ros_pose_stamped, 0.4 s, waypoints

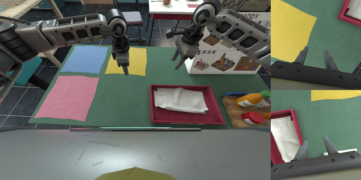R 446 -206 118, -1 7 -100, 100 4 -1, 50. L 426 47 99, 0 -6 -100, -100 -4 0, 50. Base. Head 0 62. Camera 104 0 462, 47 0 -88, 0 -100 0
right_pose: {position: {x: 0.4463, y: -0.2059, z: 0.1179}, orientation: {x: -0.691, y: -0.722, z: -0.020, w: 0.029}}
right_gripper: {position: 0.0500}
left_pose: {position: {x: 0.4259, y: 0.0465, z: 0.0989}, orientation: {x: 0.722, y: -0.691, z: 0.023, w: 0.022}}
left_gripper: {position: 0.0496}
base: {forward: 0.0000, left: 0.0000, turn_left: 0.000}
head: {pan: 0.000, tilt: 1.081}

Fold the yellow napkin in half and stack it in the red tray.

right_pose: {position: {x: 0.5475, y: -0.1007, z: 0.0974}, orientation: {x: -0.712, y: -0.701, z: -0.024, w: 0.027}}
left_pose: {position: {x: 0.5503, y: 0.1267, z: 0.0927}, orientation: {x: 0.700, y: -0.714, z: 0.026, w: 0.025}}
